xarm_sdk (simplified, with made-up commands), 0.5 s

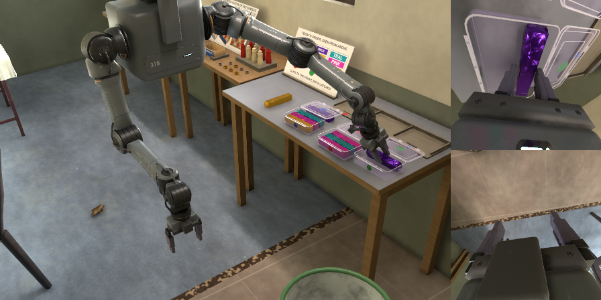R 474 -210 752, 0 0 -100, 0 -100 0, 94. L 590 608 843, 16 43 -89, -2 90 43, 36. Base. Camera 1563 -634 1857, -74 41 -54, 52 85 -6
right.set_servo_cartesian([473.9, -209.9, 751.8, -180.0, 0.0, 0.0])
right.set_gripper_position(850)
left.set_servo_cartesian([589.6, 607.7, 842.8, 153.9, 9.0, 177.1])
left.set_gripper_position(328)
base.move(0.0, 0.0, 0.0)

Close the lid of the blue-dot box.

left.set_servo_cartesian([589.1, 617.1, 851.7, 153.7, 8.8, 177.3])
base.move(0.0, 0.1, 0.0)
